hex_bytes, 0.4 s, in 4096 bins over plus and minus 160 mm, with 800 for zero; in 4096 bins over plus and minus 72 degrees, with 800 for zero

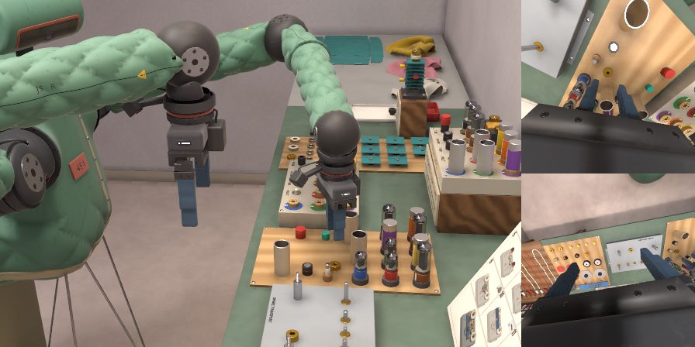R -104 446 879, 0 100 0, 7 0 100, 110. L 131 698 1219, 0 100 0, -22 0 98, 34. Base. Camera 793, -1 42 91, 100 3 0

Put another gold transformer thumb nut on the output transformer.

80080080080080080000080180685C800800800B0B800800800
